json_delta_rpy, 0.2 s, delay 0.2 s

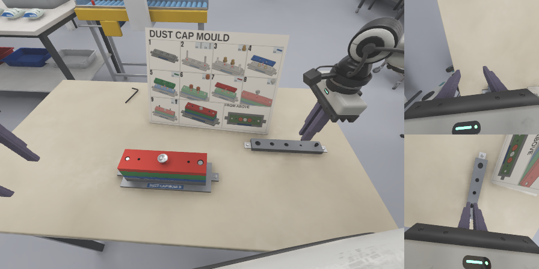R 408 -367 75, 0 0 -100, 98 -18 0, 9. L 380 339 131, 0 0 -100, 97 -24 0, 70. Base. Camera 145 -14 467, 62 -11 -77, -18 -98 0

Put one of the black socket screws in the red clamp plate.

{"right": {"position": {"x": -0.8, "y": 49.5, "z": 10.2}, "rotation": {"roll": -0.2, "pitch": -0.1, "yaw": 14.7}, "grip": 0.00}}
